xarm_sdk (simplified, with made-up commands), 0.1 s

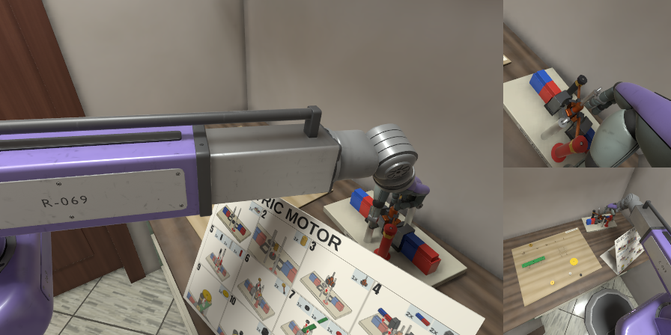R 754 -163 144, 0 0 -100, 99 14 0, 84, tips 15 -3 122, 24 97 121, 6 96 123, -9 32 78, -18 32 70. Base. Camera 282 -422 584, 41 72 -57, 86 -51 -3
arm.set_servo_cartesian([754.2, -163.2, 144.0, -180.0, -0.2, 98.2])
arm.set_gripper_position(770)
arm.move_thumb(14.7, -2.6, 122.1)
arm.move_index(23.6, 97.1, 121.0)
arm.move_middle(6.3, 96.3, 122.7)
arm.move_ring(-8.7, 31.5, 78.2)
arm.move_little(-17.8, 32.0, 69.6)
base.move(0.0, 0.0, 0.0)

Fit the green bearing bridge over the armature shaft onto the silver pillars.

arm.set_servo_cartesian([746.4, -109.1, 157.2, -179.9, -0.2, 97.8])
arm.set_gripper_position(608)
arm.move_thumb(14.7, 7.8, 122.1)
arm.move_index(23.6, 89.3, 123.0)
arm.move_middle(6.3, 85.2, 122.8)
arm.move_ring(-8.5, 30.9, 77.4)
arm.move_little(-17.9, 32.1, 69.5)
base.move(-0.1, 0.1, 0.0)
